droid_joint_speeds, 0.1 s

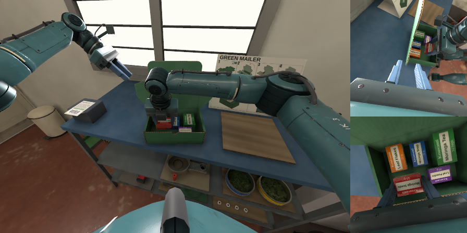R joints 94 7 -91 87 79 -88 81, 486 45 906, 27 -1 -96, -2 -100 1, 58. L joints 102 33 -85 46 128 -93 -70, 600 198 1058, 0 -64 -76, -100 0 0, 32. Torso joints 310. Base. Head 0 40. Camera 114 0 1248, 77 0 -64, 0 -100 0

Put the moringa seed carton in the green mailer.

[-0.28, -0.01, -0.17, -0.04, -0.27, 0.22, 0.04, 0.57, 0.00, 0.00, 0.00, 0.01, 0.00, 0.00, 0.00, 0.71, 0.000, 0.000, 0.000, 0.00, 0.00, 0.00]
